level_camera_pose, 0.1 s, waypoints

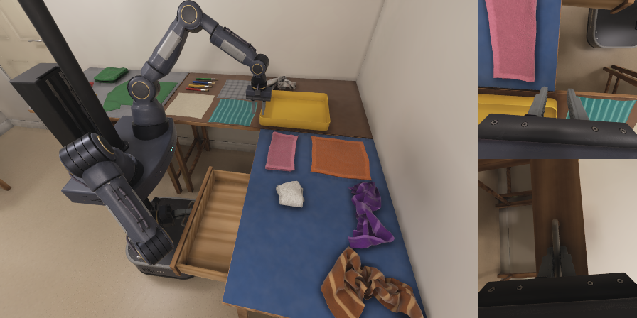R -258 871 520, 98 6 20, 6 -100 0, 10. L 64 622 907, 0 100 0, -98 -1 22, 33. Base. Camera 1589, -3 72 69, 100 5 0
R435718380598506520506400500010 L516656477500600500402499522033 B500500500

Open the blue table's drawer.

R433718380598508521508400502001 L516656477499600500402499522033 B499500500
